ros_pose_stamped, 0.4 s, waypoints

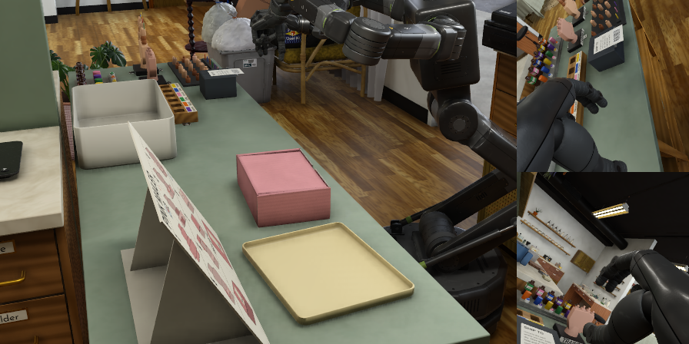R 600 -170 209, 85 9 -51, 51 5 86, 49, tips 15 14 124, 24 79 125, 6 79 125, -10 40 66, -22 39 60. L 538 148 206, 0 0 -100, -64 77 0, 73, tips 15 -3 125, 24 -91 125, 6 -90 125, -10 -40 66, -22 -39 60. Base. Camera 426 2044 636, 8 -92 -39, -100 -7 -3
right_pose: {position: {x: 0.6003, y: -0.1697, z: 0.2086}, orientation: {x: 0.583, y: 0.645, z: 0.367, w: 0.330}}
right_gripper: {position: 0.0495}
right_thumb: {thumb_x: 0.0149, thumb_y: 0.0144, thumb_z: 0.1243}
right_index: {index_x: 0.0241, index_y: 0.0789, index_z: 0.1249}
right_middle: {middle_x: 0.0062, middle_y: 0.0789, middle_z: 0.1248}
right_ring: {ring_x: -0.0099, ring_y: 0.0404, ring_z: 0.0662}
right_little: {little_x: -0.0217, little_y: 0.0387, little_z: 0.0598}
left_pose: {position: {x: 0.5377, y: 0.1481, z: 0.2056}, orientation: {x: 0.342, y: -0.940, z: 0.001, w: 0.000}}
left_gripper: {position: 0.0729}
left_thumb: {thumb_x: 0.0151, thumb_y: -0.0026, thumb_z: 0.1246}
left_index: {index_x: 0.0236, index_y: -0.0907, index_z: 0.1253}
left_middle: {middle_x: 0.0064, middle_y: -0.0903, middle_z: 0.1255}
left_ring: {ring_x: -0.0097, ring_y: -0.0398, ring_z: 0.0658}
left_little: {little_x: -0.0216, little_y: -0.0390, little_z: 0.0595}
base: {forward: 0.0000, left: 0.0000, turn_left: 0.000}

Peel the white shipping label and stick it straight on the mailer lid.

right_pose: {position: {x: 0.5986, y: -0.1862, z: 0.2028}, orientation: {x: 0.494, y: 0.672, z: 0.444, w: 0.327}}
right_gripper: {position: 0.0501}
right_thumb: {thumb_x: 0.0150, thumb_y: 0.0138, thumb_z: 0.1243}
right_index: {index_x: 0.0241, index_y: 0.0793, index_z: 0.1250}
right_middle: {middle_x: 0.0062, middle_y: 0.0793, middle_z: 0.1247}
right_ring: {ring_x: -0.0099, ring_y: 0.0405, ring_z: 0.0664}
right_little: {little_x: -0.0214, little_y: 0.0386, little_z: 0.0595}
left_pose: {position: {x: 0.5374, y: 0.1469, z: 0.2060}, orientation: {x: 0.342, y: -0.940, z: 0.001, w: 0.000}}
left_gripper: {position: 0.0728}
left_thumb: {thumb_x: 0.0152, thumb_y: -0.0031, thumb_z: 0.1244}
left_index: {index_x: 0.0236, index_y: -0.0910, index_z: 0.1253}
left_middle: {middle_x: 0.0063, middle_y: -0.0897, middle_z: 0.1255}
left_ring: {ring_x: -0.0098, ring_y: -0.0398, ring_z: 0.0658}
left_little: {little_x: -0.0214, little_y: -0.0392, little_z: 0.0590}
base: {forward: 0.0000, left: -0.0001, turn_left: 0.000}
